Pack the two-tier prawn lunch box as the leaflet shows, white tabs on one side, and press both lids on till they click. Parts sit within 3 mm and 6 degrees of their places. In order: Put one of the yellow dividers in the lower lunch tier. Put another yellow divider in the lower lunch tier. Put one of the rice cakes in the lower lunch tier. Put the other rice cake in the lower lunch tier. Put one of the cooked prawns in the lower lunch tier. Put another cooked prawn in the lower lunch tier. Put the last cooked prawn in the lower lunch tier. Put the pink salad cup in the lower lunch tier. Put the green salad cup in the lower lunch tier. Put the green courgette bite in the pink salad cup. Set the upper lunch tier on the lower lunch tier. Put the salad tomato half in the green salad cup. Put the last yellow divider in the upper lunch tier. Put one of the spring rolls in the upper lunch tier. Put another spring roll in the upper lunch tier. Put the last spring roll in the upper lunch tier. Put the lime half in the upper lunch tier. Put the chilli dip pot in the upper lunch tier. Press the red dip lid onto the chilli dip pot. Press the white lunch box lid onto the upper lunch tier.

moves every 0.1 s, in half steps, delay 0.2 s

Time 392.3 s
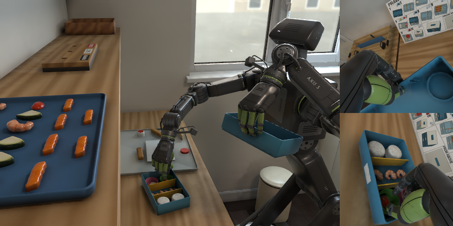C523 R499677490499600497469497405008t515530624i516563626m506543574r490540566l478539560e537622584 L557594431500600500580500560000t516460624i521448625m505447625r488449621l472449609e622586399

R503510502
hold
Rt500498501i499502500
Rt500497501
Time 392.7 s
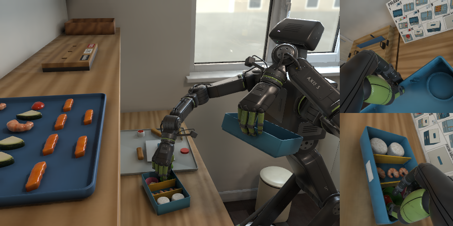C523 R499680490499600497469497405006t515532624i516562626m506543574r490540566l478539560e537623584 L557594431500600500580500560000t516460624i521448625m505447625r488449621l472449609e622586399

Ri499503500
Rt500496501
Ri499504500
Rt500495501
R501498503499508502500
R500498504499518502500t500495501i499505501
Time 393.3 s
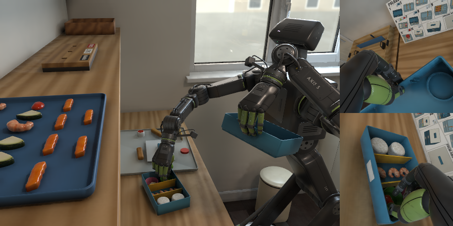C523 R499680490499600497469497405006t515532624i515562625m506544574r490540566l478539560e537623584 L557594431500600500580500560000t516460624i521448625m505447625r488449621l472449609e622586399

R500498504498522499500
R501498503498522499500t500494501i498506501
R501498503500520500500
R501498503500518500500i498507502
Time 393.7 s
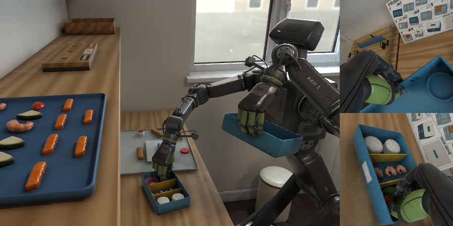C523 R499680491498600496455496411006t515532624i515562624m506544574r490540566l478539560e537623585 L557594431500600500580500560000t516460624i521448625m505447625r488449621l472449609e622586399

R502498501500512500500t500493501
hold
Ri498507501
Rt500492501i498508501
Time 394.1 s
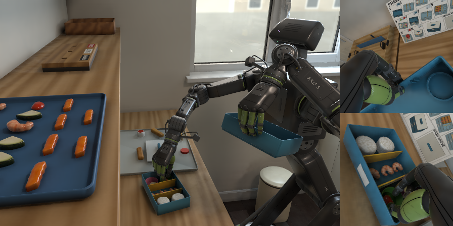C523 R499680491498600497447496415006t515532624i515562625m506543574r490540566l478539560e537623585 L557594431500600500580500560000t516460624i521448625m505447625r488449621l472449609e622586399

R501498503
Rt500491501
Ri498509502
Rt500495501i499505501
Rt500501500i500498499m500500499l501500499
Rt501507499i501493498m500500497r500500497l501500497
